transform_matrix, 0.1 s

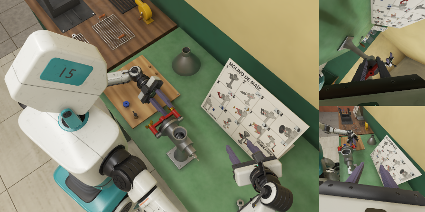R 341 -468 1156, 49 59 -64, 77 -64 0, 60. L 386 -125 960, -27 -96 1, 72 -19 67, 35. Base. Camera -42 -536 2096, 33 36 -88, 62 -78 -9
right matrix: 0.413 0.768 0.489 0.341 0.492 -0.641 0.590 -0.468 0.766 -0.003 -0.642 1.156; gripper: 0.060
left matrix: 0.645 0.716 -0.266 0.386 -0.182 -0.194 -0.964 -0.125 -0.742 0.671 0.005 0.960; gripper: 0.035
base: 0.000 0.000 0.000

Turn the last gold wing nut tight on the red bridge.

right matrix: 0.413 0.768 0.489 0.341 0.492 -0.640 0.590 -0.468 0.767 -0.003 -0.642 1.156
left matrix: 0.566 0.782 -0.260 0.391 -0.154 -0.210 -0.965 -0.127 -0.810 0.586 0.002 0.978; gripper: 0.036
